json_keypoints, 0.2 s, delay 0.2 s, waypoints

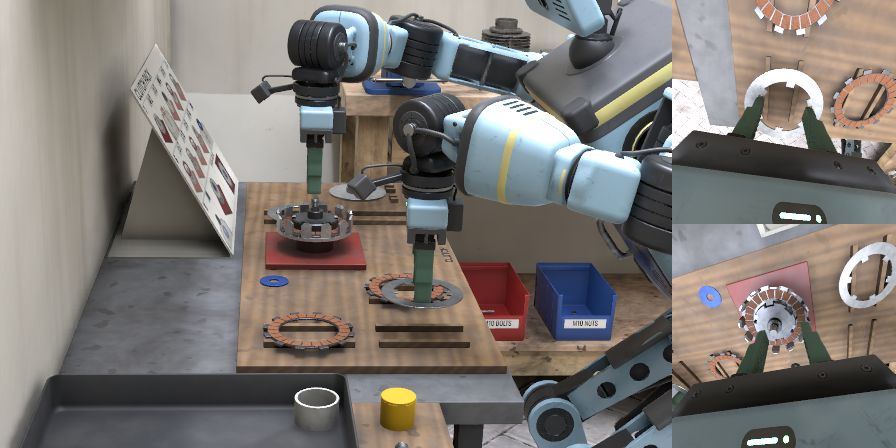R 583 41 906, 1 0 -100, -2 -100 0, 45. L 460 371 864, 0 0 -100, -11 -99 0, 53. Base. Camera 667 1685 1374, -7 -95 -31, -100 6 3
{"right": {"points": [582.5, 40.8, 1025.6, 584.0, 73.1, 905.5, 582.4, 7.9, 905.6]}, "left": {"points": [460.1, 371.2, 984.2, 455.8, 334.6, 864.3, 464.0, 407.3, 864.1]}, "base": [0.0, 0.0, 0.000]}

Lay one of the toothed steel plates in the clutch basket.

{"right": {"points": [588.7, -6.9, 1035.6, 586.6, 25.4, 915.5, 590.1, -39.8, 915.6]}, "left": {"points": [470.4, 346.0, 1023.2, 465.5, 306.1, 903.7, 474.8, 383.4, 902.8]}, "base": [0.4, 0.1, 0.000]}
